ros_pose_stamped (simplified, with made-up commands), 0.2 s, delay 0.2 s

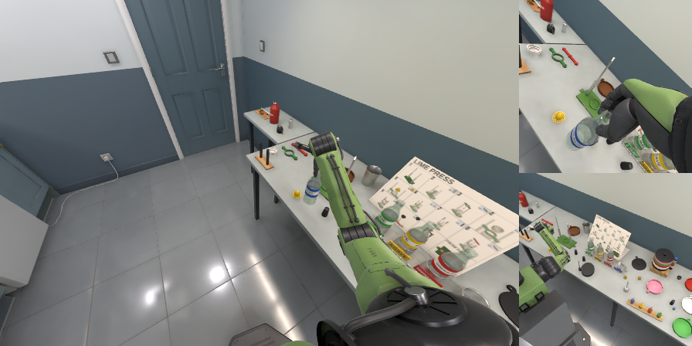R 560 -419 289, 0 0 -100, 55 -83 0, 20, tips 16 27 124, 26 61 126, 6 63 125, -10 43 56. Base. Camera 127 -24 783, 69 -22 -69, -30 -95 0
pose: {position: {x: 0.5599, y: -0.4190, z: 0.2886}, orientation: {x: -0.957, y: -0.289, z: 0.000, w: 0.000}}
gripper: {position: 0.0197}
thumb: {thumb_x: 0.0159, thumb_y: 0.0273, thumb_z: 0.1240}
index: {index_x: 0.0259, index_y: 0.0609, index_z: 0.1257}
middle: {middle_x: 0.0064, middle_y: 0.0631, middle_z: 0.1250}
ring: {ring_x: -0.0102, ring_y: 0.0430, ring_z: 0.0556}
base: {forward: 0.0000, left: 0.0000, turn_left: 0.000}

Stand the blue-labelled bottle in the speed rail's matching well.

pose: {position: {x: 0.5606, y: -0.4201, z: 0.2884}, orientation: {x: -0.957, y: -0.289, z: 0.000, w: 0.001}}
gripper: {position: 0.0050}
thumb: {thumb_x: 0.0206, thumb_y: 0.0584, thumb_z: 0.1110}
index: {index_x: 0.0210, index_y: 0.0429, index_z: 0.1177}
middle: {middle_x: 0.0058, middle_y: 0.0481, middle_z: 0.1179}
ring: {ring_x: -0.0102, ring_y: 0.0430, ring_z: 0.0555}
base: {forward: -0.0820, left: -0.0018, turn_left: 0.046}
